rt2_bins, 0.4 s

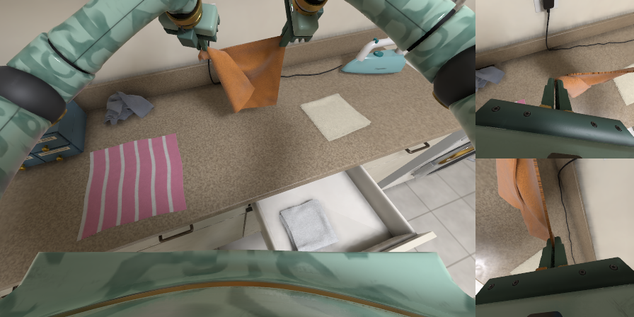R 653 -126 1193, 48 15 -86, 86 13 50, 3. L 609 93 1204, 59 -5 -80, -18 -98 -7, 5. Base. Head 0 58. Camera 105 0 1462, 53 0 -85, 0 -100 0

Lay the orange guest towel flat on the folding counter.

0 129 127 129 119 126 126 255 131 129 122 116 134 145 239 128 128 128 128 128
